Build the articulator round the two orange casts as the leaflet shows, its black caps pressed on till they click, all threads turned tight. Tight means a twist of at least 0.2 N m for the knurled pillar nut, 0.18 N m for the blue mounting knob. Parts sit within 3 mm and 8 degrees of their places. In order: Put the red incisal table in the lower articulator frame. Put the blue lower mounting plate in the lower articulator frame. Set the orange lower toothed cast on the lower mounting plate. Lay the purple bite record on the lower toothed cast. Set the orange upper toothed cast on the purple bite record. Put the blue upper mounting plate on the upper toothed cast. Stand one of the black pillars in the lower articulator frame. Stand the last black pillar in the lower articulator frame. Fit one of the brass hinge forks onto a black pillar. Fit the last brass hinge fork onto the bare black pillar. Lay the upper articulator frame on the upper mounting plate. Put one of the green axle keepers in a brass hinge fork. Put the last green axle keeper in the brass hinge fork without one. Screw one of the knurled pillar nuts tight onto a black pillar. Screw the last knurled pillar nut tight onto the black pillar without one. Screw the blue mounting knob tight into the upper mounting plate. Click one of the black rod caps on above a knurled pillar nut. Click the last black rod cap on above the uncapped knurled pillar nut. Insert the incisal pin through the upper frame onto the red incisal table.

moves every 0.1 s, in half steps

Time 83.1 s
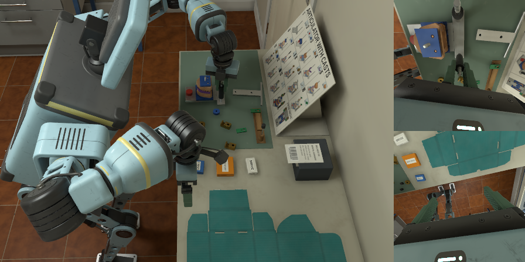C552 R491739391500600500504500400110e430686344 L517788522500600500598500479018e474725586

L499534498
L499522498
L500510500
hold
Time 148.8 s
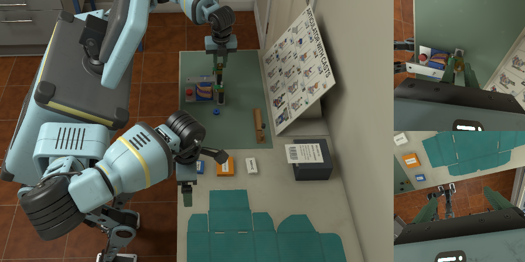C552 R491739391500600500504500400110e430685344 L516781547500600501600500500023e461728599

L500500496498610501500
L500500496499610503500
L500500496499610503500e498502501
L498502497499610503500
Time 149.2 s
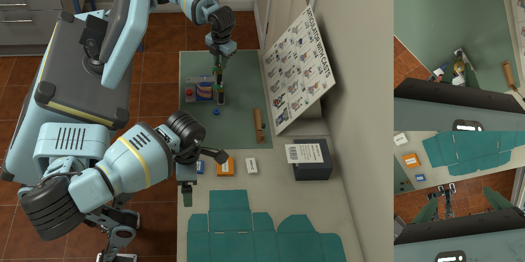C552 R491739391500600500504500400110e430685344 L517781546501600501567500426023e461729599

L498502497501610502500
L498502497501610502500e498502501
L498502497501610502500
L498502497501600502500
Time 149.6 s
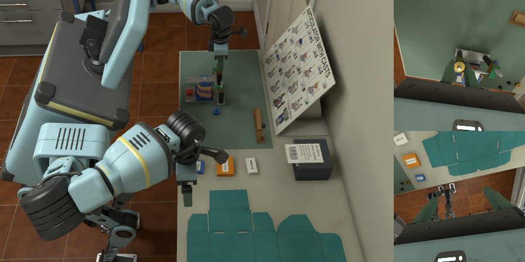C552 R491739391500600500504500400110e430685344 L517781546502600500491500400023e460730600

L498500497501580502500
L499500498501554502500
L497500499501526502500
hold
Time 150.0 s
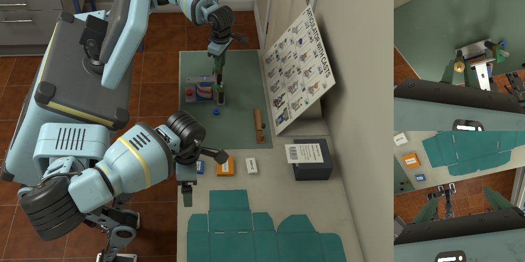C552 R491739391500600500504500400110e430685344 L517781546501600500451500413023e460731600

hold
L499500498500500500510
hold
hold
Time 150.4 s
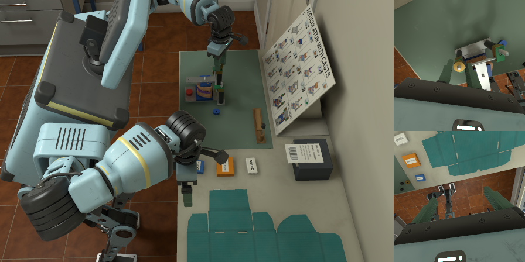C552 R491739391500600500504500400110e430685344 L516781546502600500450500413033e460731600

hold
L500502500500498500500
L498500501500480500500e500494500
L498500501500456500500
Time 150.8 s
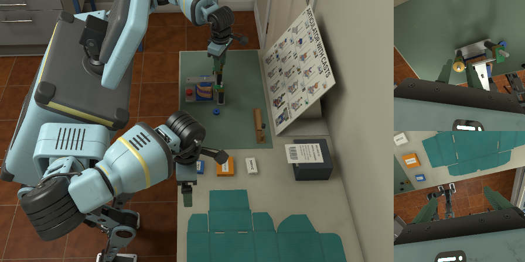C552 R491739391500600500504500400110e430685344 L516781546501600500452500412033e460730600

L500500500500428500500
L500500500500404500500e503496498
L500500500500392500500
Re498500501 L500500500499388498500e500492500
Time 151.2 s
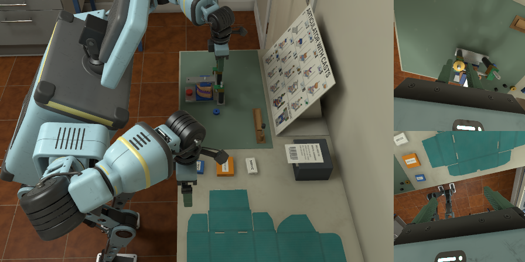C552 R491739391500600500504500400110e430685344 L516781546501600501510501401033e461730600

L500500500499388498500
L500498500500390500500
L500500500500390500500e502494496
L500502500499388498500
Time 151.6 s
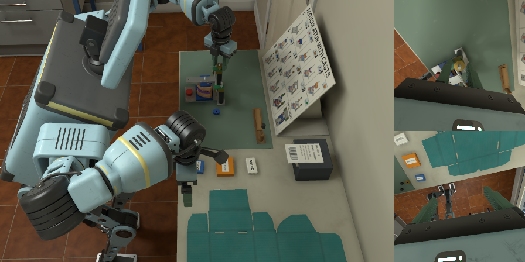C552 R491739391500600500504500400110e430685344 L516781546500600501587500450033e461728599

L500500500499388498500
L500498500500388500500e498494501
L500500500500388500500
L500500500500388500500
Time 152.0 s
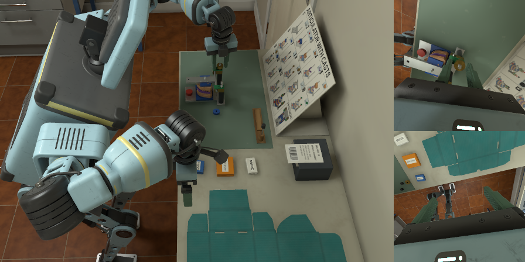C552 R491739391501600500504500400110e430685344 L516781546500600501595500532033e461727599

L500502500500388500500e497496502
L500500500499388498500
L500500500499388498500
L500500500500388500500e497496502
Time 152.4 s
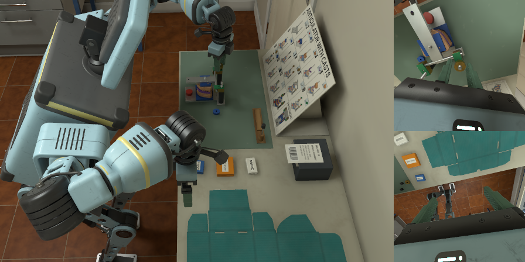C552 R491739391500600500504500400110e430685344 L516781546499600500538501592033e461727599

L500500500500388500500
L502498499500388500500
L500500500500390500500e499490498
L500500500500390500500
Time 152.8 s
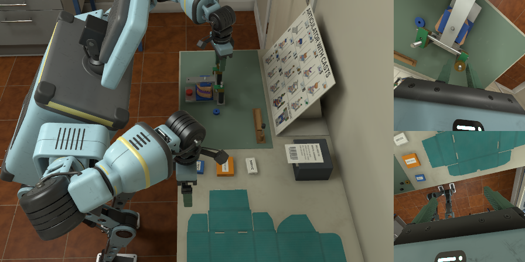C552 R491739391500600500504500400110e430685344 L516781546499600499457501590033e460726599

L500500500500388500500
L500500500500388500500
L500500500500388500500e499490498
L500500500500390500500
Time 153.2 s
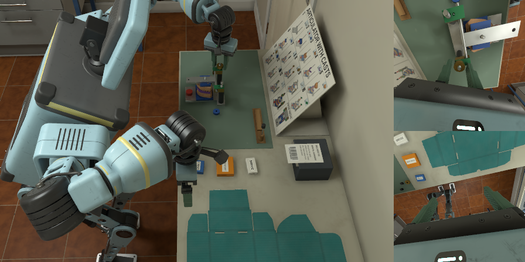C552 R491739391500600500504500400110e430686344 L516781546500600499404500527033e460725599

L500498500500408500500
L500500500500432500467
L500500500500460500500
hold
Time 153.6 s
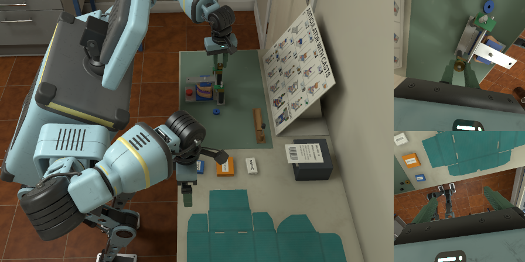C552 R491739391500600500504500400110e430686344 L516781546501600499403500475023e460724599

L500500500500498500500
hold
L500500500500518500500
L500500500500544500500
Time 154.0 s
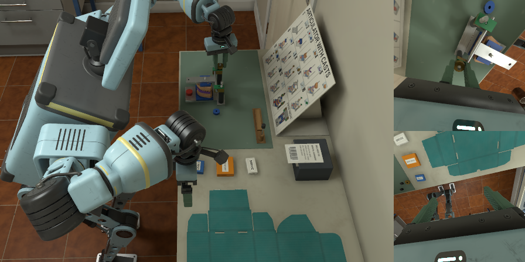C552 R491739391500600500504500400110e430686344 L516781546501600499402500479023e460724599

L500500500500574500500e500498500
L500500500500596500500
L500500500500608500500
L500500500500612500500
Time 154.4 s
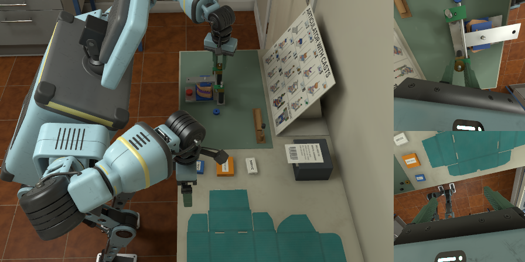C552 R491739391500600500504500400110e430685344 L516781546500600499410501544023e460725599

L500500500500612500500e502502499
L500500500500612500500
L502500499500612500500
L502500499500612500500
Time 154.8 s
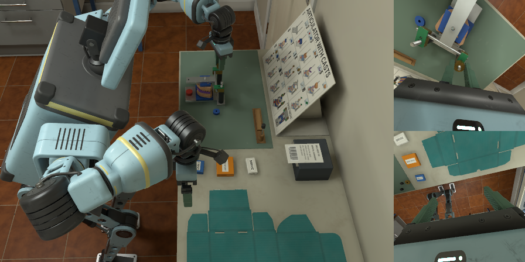C552 R491739391500600500504500400110e430685344 L516781546499600499464501593023e460726599

L502500499500612500500e502500499
L502500499500612500500
L501500497500612500500
L501500497500612500500e502502499
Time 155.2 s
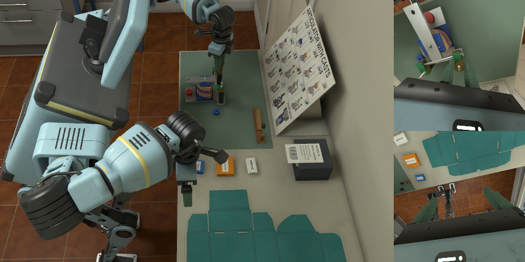C552 R491739391500600500504500400110e430685344 L516781546499600500555501584023e461727599

L501500497500612500500
L501500497500612500500
L501500497500612500500
L500500496500612500500e500502500
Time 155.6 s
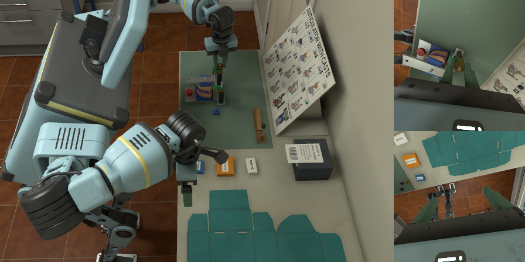C552 R491739391500600500504500400110e430685344 L516781547500600501599500515023e461729599

L500500496500612500500
L500500496500612500500
L500500496501612502500e498502501
L500500496501612502500
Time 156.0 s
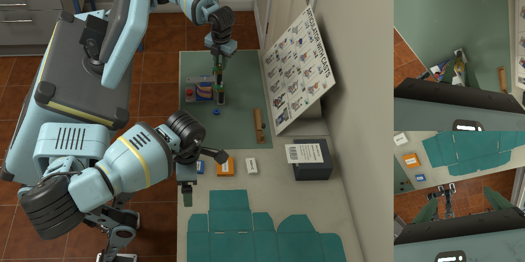C552 R491739391500600500504500400110e430685344 L517781547501600501583500445023e461729600

L498500497501612502500
L498500497501614502500e499500498
L498502497501614502500
L498502497501610502500
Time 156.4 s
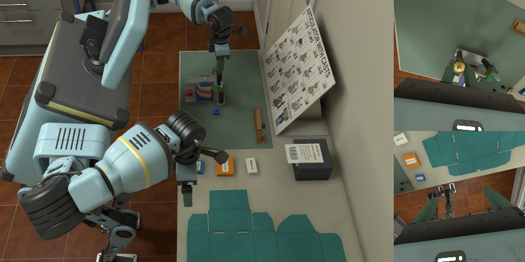C552 R491739391500600500504500400110e430685344 L517781546502600500513500401023e460730600

L498500497501592502500
L499500498501570502500e501498502
L497500499501540502500
hold
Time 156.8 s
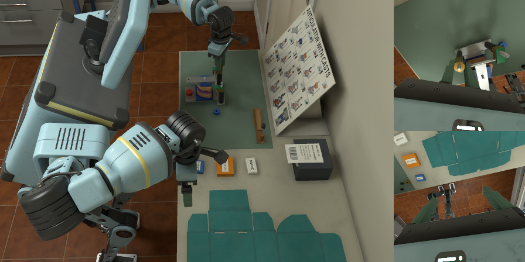C552 R491739391500600500504500400110e430685344 L517781546502600500452500412023e460730600

L497500499501502502500
hold
L499500498500500500510
hold
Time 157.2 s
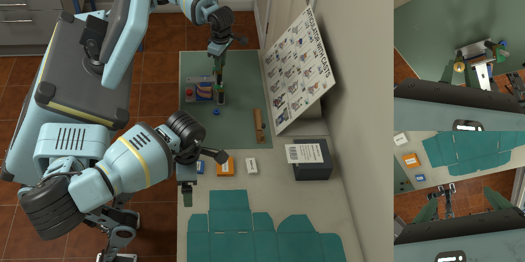C552 R491739391500600500504500400110e430685344 L517781546502600499451500413032e460730600

hold
hold
hold
L500500500500482500500
L500500500500456500500
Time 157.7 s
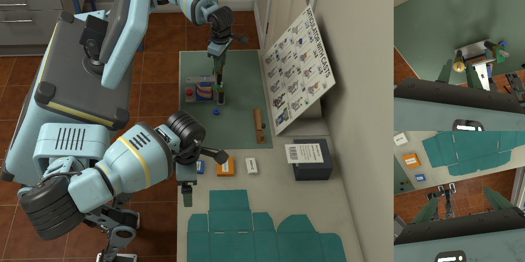C552 R491739391500600500504500400110e430685344 L516781546501600500452500412033e460730600

L500500500500428500500
L500500500500404500500e503496501
L500500500500392500500
Re501500502 L500500500500388500500e500492500
